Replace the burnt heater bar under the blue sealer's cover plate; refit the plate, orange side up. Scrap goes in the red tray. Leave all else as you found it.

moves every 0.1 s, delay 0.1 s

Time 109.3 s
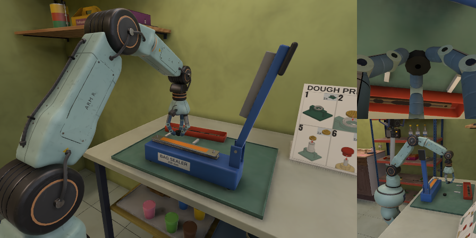C519 R501583449500600500430500571025t500481646i519510646m481511647e460490379

R492471493500483501500
R488477488500483501500
R484483484500482500500
R480490479500482500500
R476496476500483500500
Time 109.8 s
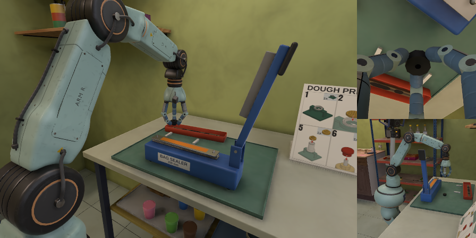C519 R495570443500600500410500544025t500481646i519510646m481511647e454484370

R474499474500483500500
R473500473499483500500i489495495m511493494
R477502476499484500500
R481504481500484500500
R489506489500486501500
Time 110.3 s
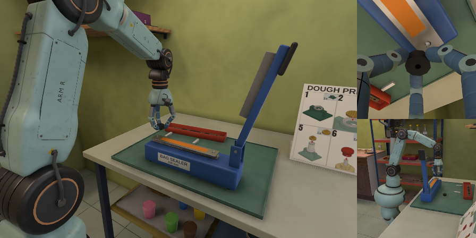C519 R482570429501600500401500514025t500481646i518510646m481510646e445476357

R496506496499490501500
R500504500499494500500
hold
hold
hold
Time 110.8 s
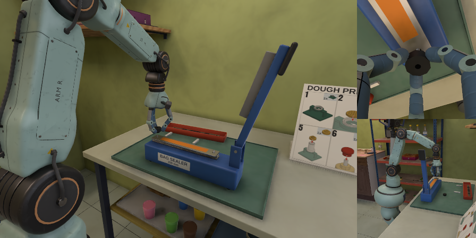C519 R480572427500600500400500500025t500481646i518510646m481510646e444475355

R500503500
R500506500
R500507500
R500507500
R500507500
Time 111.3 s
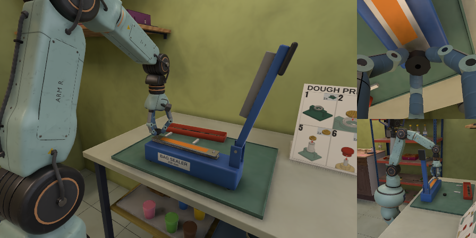C519 R480574427500600500400500501025t500481646i518510646m481510646e444475355

R500506500
hold
R500501500
hold
hold
R499500500500523500500
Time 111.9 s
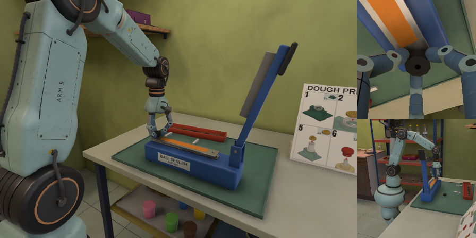C519 R480576427500600500400500501025t500481646i518511646m481510646e445476356

R499500500500546500500
R498500501500554500500
R498500501500554500500
R499500501500554500500i488497495m512493495
R499500501500554501500
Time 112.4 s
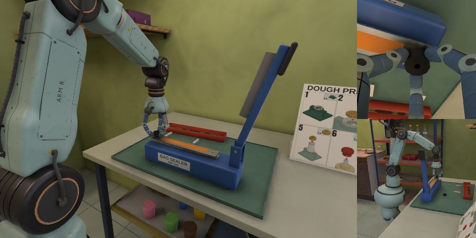C519 R479576427500600500434500575025t500480646i519509646m482510646e445475356

R499500501500555501500
R500500501500555500500
R500500501500553500500
R500500501500554500500
R500500501500555500500
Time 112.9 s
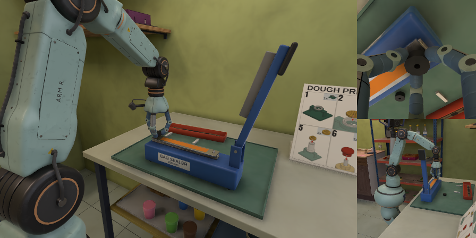C519 R479576427500600500530500595025t500480646i518510646m482510646e445475356

R500500501500555500500
R501500501500554500500
R501500501500554500500
R501500501500555500500
R501500500500555500500
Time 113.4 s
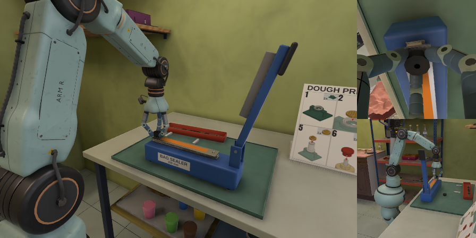C519 R479577427500600500597500523025t500480646i518509646m482510646e445476356

R501500500500554500500i488498495m511492494
R501499500500553500500
R501499500500553500500
R500500499500554500500
R500500499500554500500
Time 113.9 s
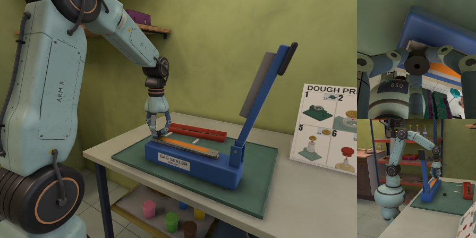C519 R479577427499600500571500429025t500480646i518510646m481510646e445476356

R500499499500555500500
R500499499499554500500
R500499499499550500500
R499499499500531500500
R499499499500512500500
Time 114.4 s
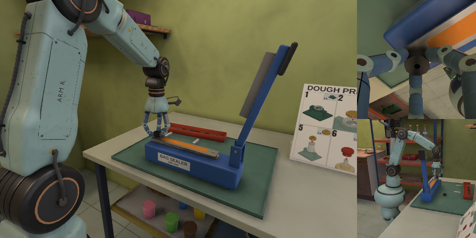C519 R479577427500600500482500402025t500480646i518510646m481509646e445476356

hold
hold
R500500500500500500500
hold
hold
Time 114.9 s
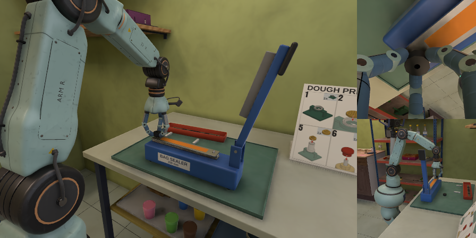C519 R479577427500600500477500403025t500480646i518510646m481510646e445476356

Ri489496496m512493494
Rt500507497i491497496m511494495
Rt500503499i496499499m505498498
Rt500499500i501500500m499500500
Rt500497500i502501500m498501500
Rt500495500i504503500m496502500
Rt500494500i505504500m496503500
Ri503502500
Rm499502500
R500500500500498500500
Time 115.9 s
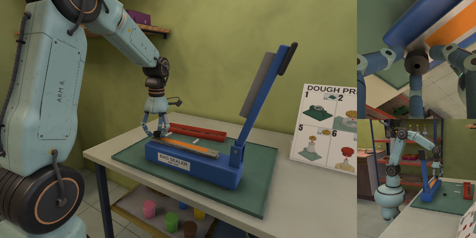C519 R479577427500600500478500403038t500473647i523513646m476513646e445476356

R499499499500481500500
R499499499500459500500
R499499500500448500500
R500498500500445500500
R500499500500446500500
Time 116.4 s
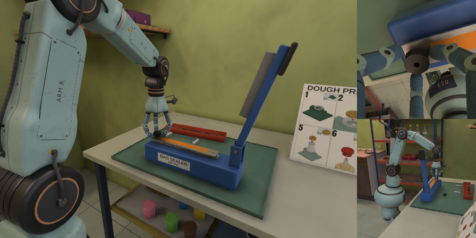C519 R479576427500600500529500404039t500473647i523513646m476514646e445475356

R500500500501445500500
R500500500501445500500
R500499500500446500500
R500500500500446500500
R500500500500445500500
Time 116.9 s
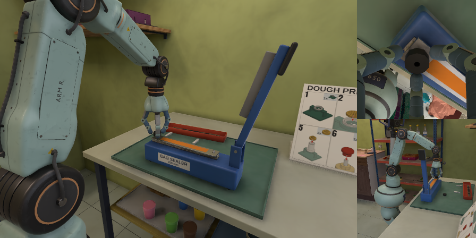C519 R479576427500600500597500475039t500473647i523513646m476514646e444475356

R500500500500445500500
R500500500500445500500
R500500500500446500500
R500500500500445500500
R500500500500446500500
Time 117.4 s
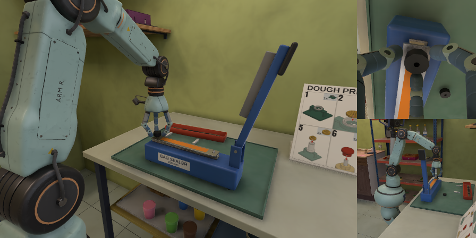C519 R479576427500600500571500571039t500473647i523513646m476514646e444475356

R500500500500445500500
R500499500500446500500
R500499500500446500500
R500500500500445500500
R500500500500445500500
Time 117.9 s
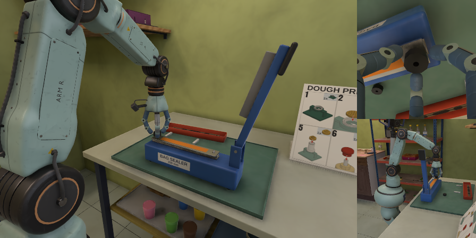C519 R479576427500600500476500597039t500473647i523513646m476514646e444475356

R500500500500446500500
R500500500500446500500
R500500500500445500500
R500500500501445500500
R500500500501445500500
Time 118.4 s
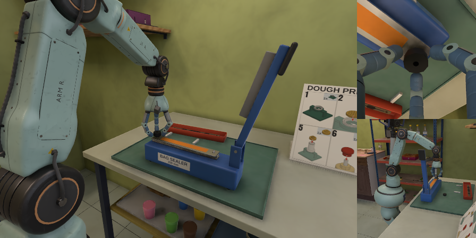C519 R479576427500600500404500529039t500473647i523513646m476514646e445475356

R500500500500445500500t500503500i498499500m503498500
R500501500500446499500t500505500i496498500m504498500
R500501500500448500500t500505500m504498500
R500500500500463500500t500505500i496498500m504498500
R500500500500485500500t500500499i496498500m504498500
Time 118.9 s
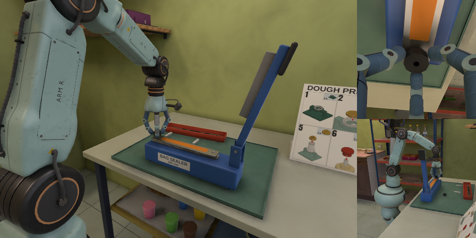C519 R479576427500600500425500433031t500477647i521512646m479512646e445475356

Rt500501500i499499500m501499500
Rt500504499i497498499m504498498
Rt500508497i493496496m508496496
Rt500508496i491495495m510495495
R500500500500501500500t500508497
R500500500500518500500t500506498i493496497m507496497
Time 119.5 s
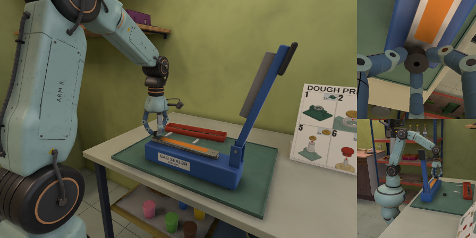C519 R479576427500600500435500424026t500479646i518511646m482510646e445475356

R500500500500541500500t500505498
R500500500500552500500
R500500499500554500500t500507498i492496497m508495497
R500500499500555500500t500508497i490496496m509495496
R500500500500554500500i489495495m510494495
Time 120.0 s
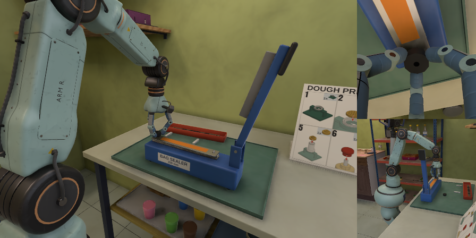C519 R479576427500600500400500496026t500479646i518510646m482510646e445475356

R500500500500554500500t500509496
R499500500500554500500
R499500500500554501500
R499500500500554501500
R499500500500555500500
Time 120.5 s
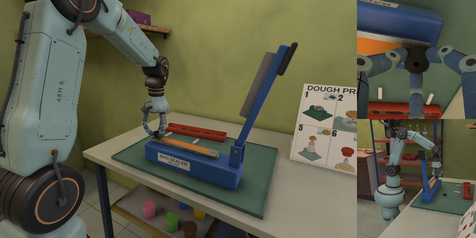C519 R479576427500600500445500583025t500479646i518510646m482510646e444475356

R499500500499555500500
R499500500500555501500
R499500500500554500500
R499500500500554500500
R499500500500555500500
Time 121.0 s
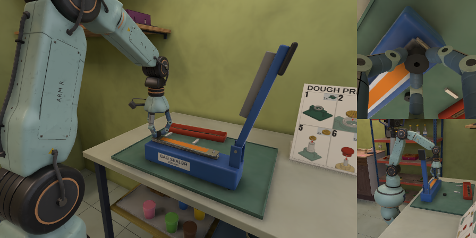C519 R479576427500600500543500590025t500480646i518511646m482510646e445475356

R499500500500555500500
R499500501500554500500
R500500501500554500500
R500500500500555500500
R500500500500554500500
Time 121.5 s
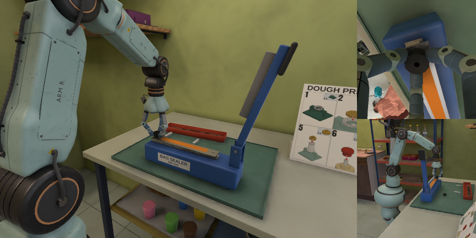C519 R479576427500600500600500509025t500480646i518511646m482510646e445475356

R500500500500555500500t500508497i490495496m511495496
R500500500500555500500
R500500500500555500500
R500500500500555500500
R500500500500554500500
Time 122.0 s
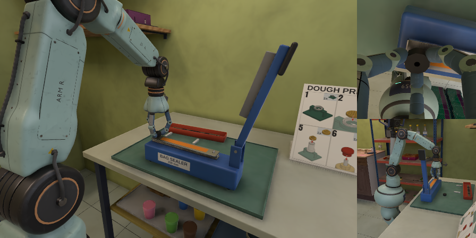C519 R479576427500600500558500419025t500480646i518511646m482511646e445475356

R500500500500554500500
R500500500500554500500
R500500500500537500500
R500500500500514500500
Rt500505498i492498497m506496497
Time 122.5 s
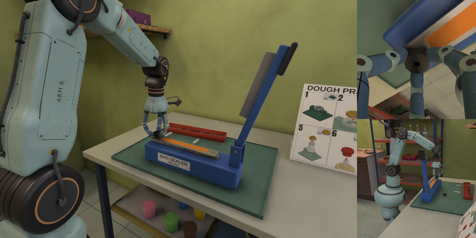C519 R479576427500600500479500402025t500480646i518511646m483511646e445475356

hold
Ri493498498m505497498
Rt500502499i497499499m503499499
Rt500499500i501500500m500501500
Rt500497500i502501500m498501500
Rt500496500i504502500m496502500
hold
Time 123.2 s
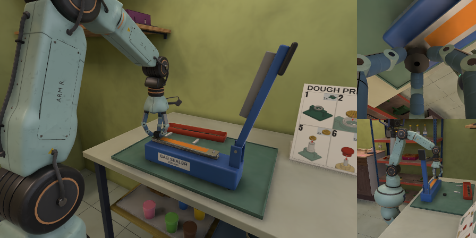C519 R479576427500600500478500402030t500477646i520512646m481512646e445475356

Rt500497500m497502500
Rm498501500
R500500500500498500500t500498500
R500499500500481500500m499500500
R500499500500460500500
R500499500500449500500i501501500
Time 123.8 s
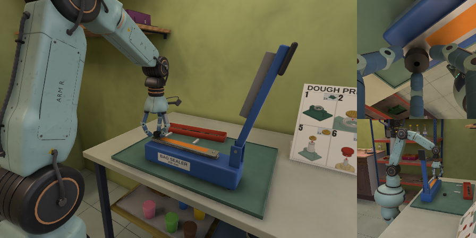C519 R479576427500600500490500401038t500473646i523513646m477514646e445475356

R500499500500446500500
R500499500501445500500
R500500500501446500500
R500500500500445500500
R500500500500445500500
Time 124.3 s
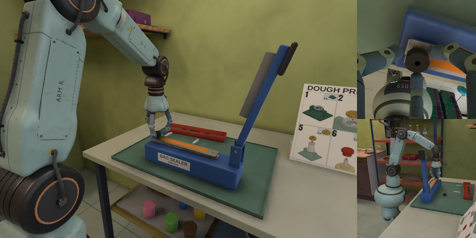C519 R479576427500600500578500438039t500473646i524514646m477514646e444475356

R500500500500446500500
R500500500500446500500
R500500500500446500500
R500500500500446500500
R500500500500446500500
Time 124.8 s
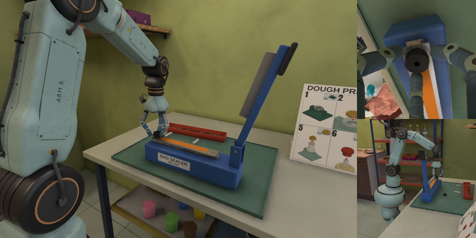C519 R479576427500600500593500536039t500473646i524514646m477514646e444475356

R500500500500446500500
R500500500500445500500
R500500500500445500500
R500500500500446500500
R500500500500446500500
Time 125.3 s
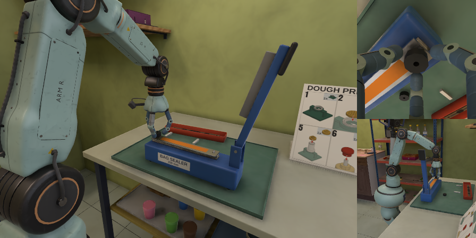C519 R479576427500600500517500599039t500473646i524514646m477514646e444475356

R500500500500445500500
R500500500500445500500
R500500500500446500500
R500500500500446500500
R500500500500446500500
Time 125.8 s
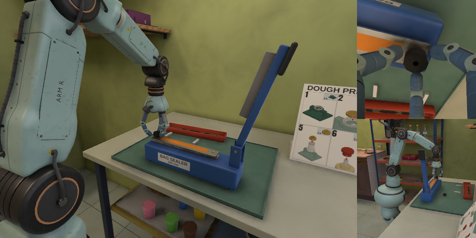C519 R479576427500600500424500565039t500473646i524514646m477514646e444475356

R500500500500446500500
R500501500500446500500
R500501500500445500500t500503500i497498500m503498500
R500501500501446500500t500504500i496498500m504498500
R500501500501446500500t500504500i496498500m504498500
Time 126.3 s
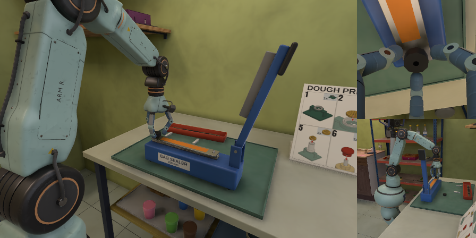C519 R479576427500600500405500468038t500473646i524514646m477513646e445475356

R500500500500463500500t500504500i496498500m504498500
R500500500500486500500t500504500i496498500m504497500
Rt500502500i498499500m501499500
Rt500502499i496497498m503498498
Rt500505497i492494496m508496496
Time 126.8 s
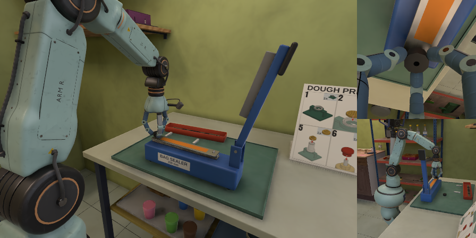C519 R479576427500600500435500424028t500478647i519512647m482511647e445475356

Rt500507497i491494495m509495495
R500500500500502500500m508495496
R500500500500519500500t500505498i494495497m506497497
R500500500500540500500
R500500500500551500500
R500500500499555500500t500506498i492496497m506495497
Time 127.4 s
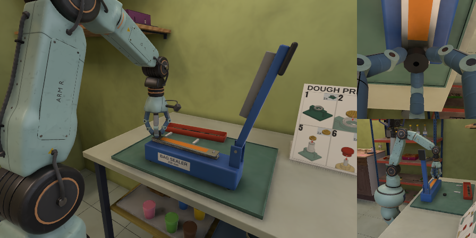C519 R479576427500600500411500455026t500478646i519510646m483511646e444475356

R500500500499555500500t500507497i491495496m507494496
R500500500500554500500t500508497i490495495m508493496
R500500499500555500500
R500499499500555500500
R500499500500555500500i491494496m509494496
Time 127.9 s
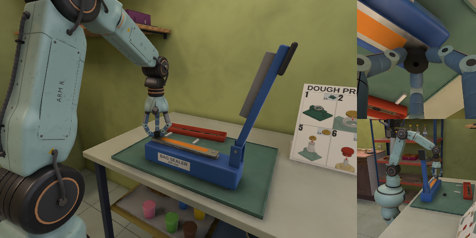C519 R479576427500600500416500554025t500479646i518511646m483510646e445475356

R500500499500555500500
R500500499500555501500
R500499499500555501500
R499500500500554500500
R499500500500554500500
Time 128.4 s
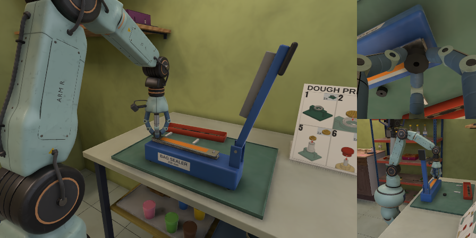C519 R479576427500600500504500600025t500479646i518511646m483511646e445475356

R499499500500555500500
R499500500500555500500
R499500500500554501500
R499499500500555501500
R499500500500555500500
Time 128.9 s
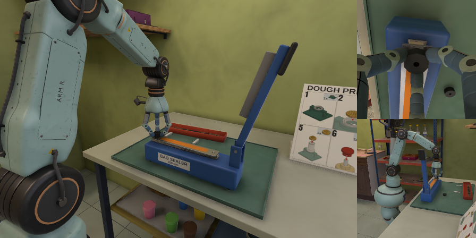C519 R479576427500600500587500548025t500479646i518511646m483511646e445475356

R499500500500555500500
R499500500500555500500
R499500501500556500500
R499500501500555500500
R499500501500554500500m508492495
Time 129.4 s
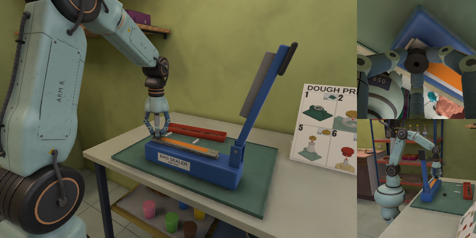C519 R479577427500600500586500449025t500479646i518511646m483511646e445475356

R500500501500555500500
R500500501500554500500
R500499501500554500500
R500500501500554500500
R500500501500537500500
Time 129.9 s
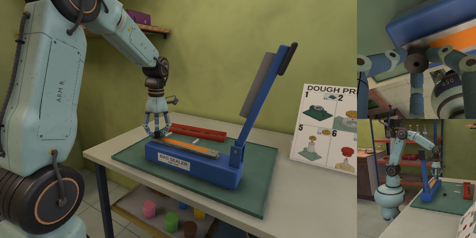C519 R479577427500600500501500400025t500479646i518511646m483510646e445476356

R500499500500515500500
hold
Rt500506497i492495496m506494497
Rt500505498i494496497m504495498
hold
Rt500505498
R500499501
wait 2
Rt500503499i496497498m503496498
Rt500501500i499499500m501499500
Rt500498500i501501500m498501500
Rt500496500i503502500m497502500
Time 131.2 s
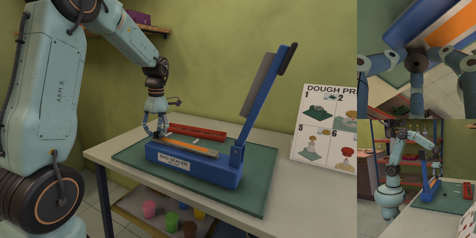C519 R479576427500600500478500402028t500478646i519512646m482511646e445475356

Rm497501500
Ri502501500
Rt500499500i502500500m497501500
Rt500499500i502500500
R500500500500491500500t500498500m498501500
R500500500500470500500
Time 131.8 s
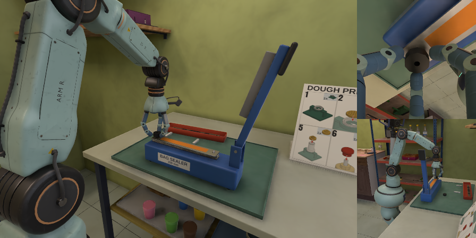C519 R479576427500600500480500402036t500474646i523513646m477513646e445475356

R500499500500453500500
R500499500500447500500
R500499500500446500500m499500500
R500499500501445500500
R500500500501445500500
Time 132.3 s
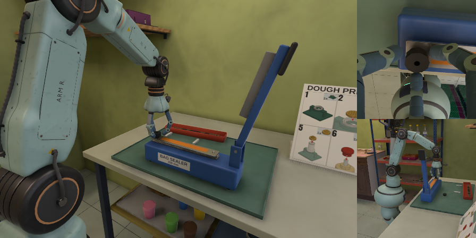C519 R479576427500600500564500423038t500472646i523513646m477513646e445475356

R500500499500445500500
R500500500500445500500
R500500500500445500500
R500500500500446500500
R500500500500446500500
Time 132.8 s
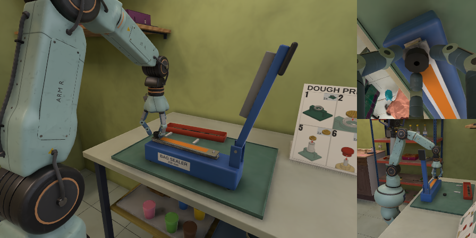C519 R479576427500600500599500516039t500472646i523513646m476513646e444475356

R500500500500445500500
R500500500500446500500
R500500500500446500500
R500500500500445500500
R500500500500445500500
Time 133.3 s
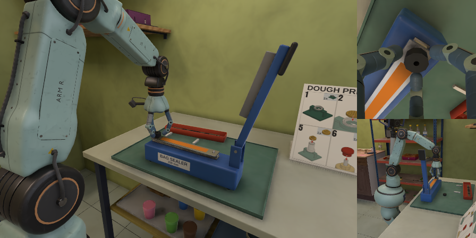C519 R479576427500600500537500593039t500472646i523513646m476513646e444475356

R500500500500446500500
R500500500500446500500
R500500500500445500500
R500500500500445500500
R500500500500445500500
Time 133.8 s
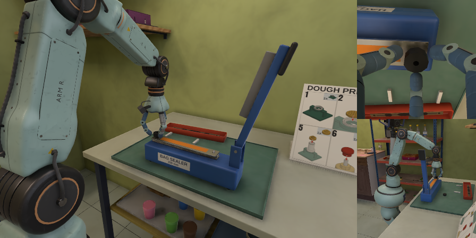C519 R479576427500600500438500579039t500472646i523513646m476513646e444475356

R500500500500446500500
R500500500501446500500
R500500500501445500500
R500500500500445500500
R500501500500445499500t500504500i496498500m504498500
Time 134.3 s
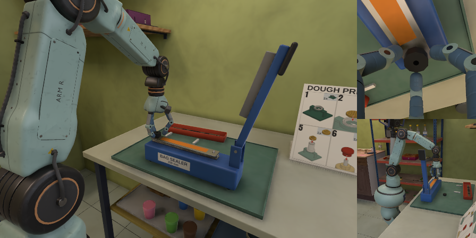C519 R479576427499600500401499487039t500472646i523513646m476513646e444475356

R500501500500446500500
R500501500500454500500t500504500i496498500m504498500
R500501500500476500500t500504500i496498500m504498500
R500500500t500504500i496497500m504498500
Rt500500499i499499499m501499499
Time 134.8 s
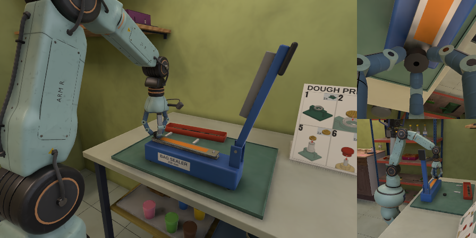C519 R479576427500600500435500424029t500477646i519512647m481511647e445475356

Rt500503498i495496497m505497497
Rt500507497i491494495m509495495
hold
R500500500500509500500t500506498i492495496m507496497
R500500500500530500500
R500499500500547500500
